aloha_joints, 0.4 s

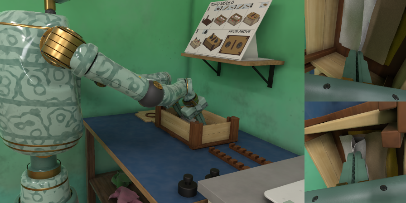R joints 63 8 -60 54 50 -77 -25, 678 -97 901, 53 0 -85, -85 0 -53, 2. L joints 58 4 -46 55 42 -80 -32, 679 101 902, 53 0 -85, -85 1 -53, 2. Torso joints 372. Base. Camera -105 -1129 1307, 44 87 -23, 89 -45 2
[1.018, 0.075, -0.807, 0.954, 0.732, -1.393, -0.554, 0.02, 1.107, 0.132, -1.043, 0.950, 0.879, -1.337, -0.440, 0.02, 0.372, 0.000, 0.000, 0.000]

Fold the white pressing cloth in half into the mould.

[1.024, 0.040, -0.769, 0.890, 0.844, -1.532, -0.557, 0.00, 1.115, 0.111, -1.039, 0.896, 1.037, -1.453, -0.461, 0.01, 0.372, 0.000, 0.000, 0.000]
